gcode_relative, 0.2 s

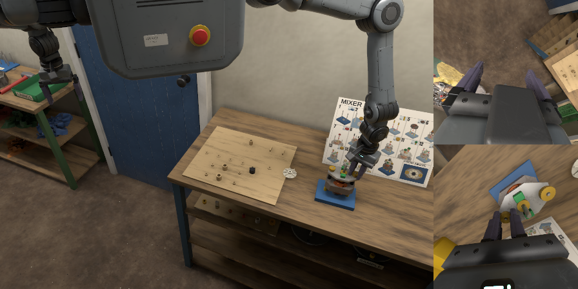R -83 -619 148, 0 1 -100, 85 53 0, 22. L 318 389 385, 0 0 -100, 0 -100 0, 94. Base. Camera -754 51 995, 74 -16 -66, -22 -98 -1

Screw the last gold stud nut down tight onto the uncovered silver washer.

T1 G91 G1 X0.0 Y0.0 Z0.0 A0.0 B0.0 C0.0 S36.6
